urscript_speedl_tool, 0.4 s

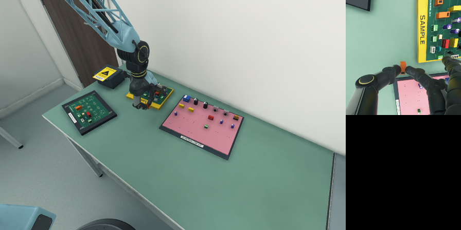R -116 579 578, 5 100 8, 58 -10 81, 8, tips 0 -17 175, 30 95 176, 0 14 177, -30 99 175. Camera 674, 1 75 66, 100 -1 0

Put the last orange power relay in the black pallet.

speedl(in_tool([0.272, -0.143, -0.013, 0.00, -0.02, 0.16]), a=5)
rq_move(255)
set_thumb([0.000, 0.000, 0.000])
set_index([0.000, 0.000, 0.000])
set_middle([0.000, 0.000, 0.000])
set_ring([0.000, -0.005, 0.002])
